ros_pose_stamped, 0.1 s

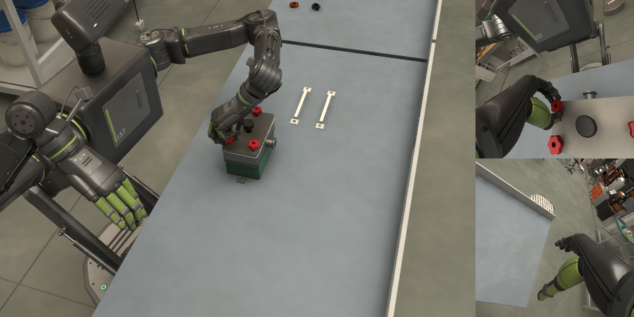R 378 -355 356, 0 0 -100, 100 0 0, 96, tips 15 -12 123, 21 106 124, 4 106 125, -13 107 122, -28 104 102. L 355 84 138, 1 0 -100, 81 58 1, 22, tips 14 -28 124, 25 -64 124, 6 -66 125, -10 -42 56, -22 -42 51. Base. Camera 915 -760 1092, -38 59 -72, 88 48 -7
right_pose: {position: {x: 0.3781, y: -0.3553, z: 0.3557}, orientation: {x: -0.707, y: -0.707, z: 0.000, w: 0.001}}
right_gripper: {position: 0.0960}
right_thumb: {thumb_x: 0.0150, thumb_y: -0.0120, thumb_z: 0.1231}
right_index: {index_x: 0.0211, index_y: 0.1056, index_z: 0.1242}
right_middle: {middle_x: 0.0040, middle_y: 0.1063, middle_z: 0.1253}
right_ring: {ring_x: -0.0125, ring_y: 0.1067, ring_z: 0.1216}
right_little: {little_x: -0.0281, little_y: 0.1044, little_z: 0.1022}
left_pose: {position: {x: 0.3547, y: 0.0836, z: 0.1380}, orientation: {x: 0.456, y: 0.890, z: 0.005, w: 0.006}}
left_gripper: {position: 0.0216}
left_thumb: {thumb_x: 0.0145, thumb_y: -0.0284, thumb_z: 0.1238}
left_index: {index_x: 0.0245, index_y: -0.0641, index_z: 0.1245}
left_middle: {middle_x: 0.0060, middle_y: -0.0660, middle_z: 0.1249}
left_ring: {ring_x: -0.0101, ring_y: -0.0423, ring_z: 0.0561}
left_little: {little_x: -0.0220, little_y: -0.0418, little_z: 0.0507}
base: {forward: 0.0000, left: 0.0000, turn_left: 0.000}

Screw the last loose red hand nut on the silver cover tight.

right_pose: {position: {x: 0.3784, y: -0.3558, z: 0.3554}, orientation: {x: -0.707, y: -0.707, z: 0.000, w: 0.001}}
right_thumb: {thumb_x: 0.0149, thumb_y: -0.0120, thumb_z: 0.1231}
left_pose: {position: {x: 0.3557, y: 0.0816, z: 0.1382}, orientation: {x: 0.648, y: 0.761, z: 0.005, w: -0.001}}
left_gripper: {position: 0.0069}
left_thumb: {thumb_x: 0.0165, thumb_y: -0.0595, thumb_z: 0.1109}
left_index: {index_x: 0.0214, index_y: -0.0510, index_z: 0.1206}
left_middle: {middle_x: 0.0055, middle_y: -0.0498, middle_z: 0.1181}
left_ring: {ring_x: -0.0106, ring_y: -0.0418, ring_z: 0.0567}
left_little: {little_x: -0.0217, little_y: -0.0418, little_z: 0.0506}
base: {forward: 0.0002, left: -0.0001, turn_left: 0.000}
